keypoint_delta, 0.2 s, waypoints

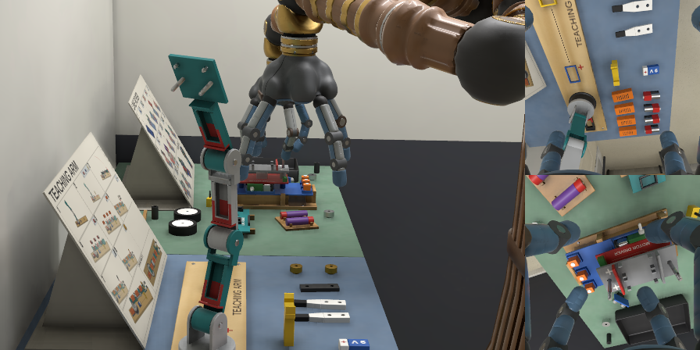R 40 491 2038, -3 100 1, -44 -2 90, 97, tips 0 -59 179, 59 0 179, 0 59 179, -58 0 179. L 63 365 1416, 0 100 0, 79 0 61, 195, tips 0 110 179, 110 0 179, 0 -110 179, -110 0 179. Base. Camera 652, 1 27 96, 100 -2 0

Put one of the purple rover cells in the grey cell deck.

R502522495503499494500500503t500500500i499500500m500499500r500500500 L499500501500501501500500501 B500500500
